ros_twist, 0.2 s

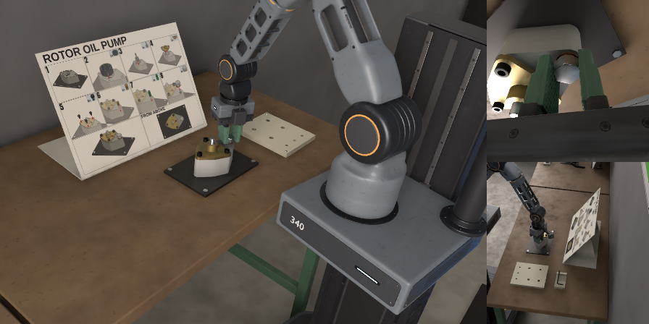R 50 -404 78, 0 0 -100, -96 28 0, 23. Base. Camera 832 405 737, -61 -58 -55, -74 67 11

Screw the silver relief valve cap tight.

twist: {linear: {x: 0.000, y: 0.000, z: 0.000}, angular: {x: 0.01, y: -0.01, z: -1.99}}
gripper: {position: 0.000}
cmd_vel: {linear: {x: 0.000, y: 0.000}, angular: {z: 0.00}}
